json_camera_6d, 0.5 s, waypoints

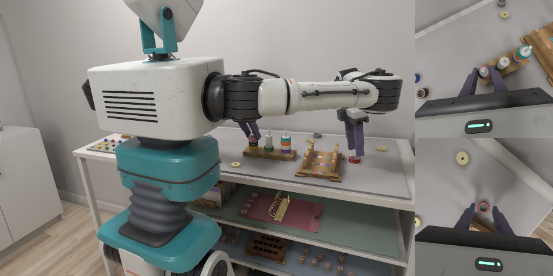R 529 41 1010, 26 91 32, -2 33 -94, 52. L 186 -11 1147, 44 67 60, 69 18 -70, 36. Base. Camera 476, -9 -94 -33
{"right": {"position": [0.529, 0.041, 1.010], "rotation": [0.966, -0.235, -0.108, -0.024, 0.334, -0.942], "gripper": 0.052}, "left": {"position": [0.186, -0.011, 1.147], "rotation": [0.581, -0.721, 0.378, 0.686, 0.183, -0.704], "gripper": 0.036}, "base": [0.000, 0.000, 0.000]}

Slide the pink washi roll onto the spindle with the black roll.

{"right": {"position": [0.529, 0.040, 1.010], "rotation": [0.966, -0.238, -0.106, -0.021, 0.335, -0.942], "gripper": 0.053}, "left": {"position": [0.187, -0.003, 1.150], "rotation": [0.581, -0.722, 0.377, 0.685, 0.183, -0.705], "gripper": 0.034}, "base": [0.000, 0.000, 0.000]}
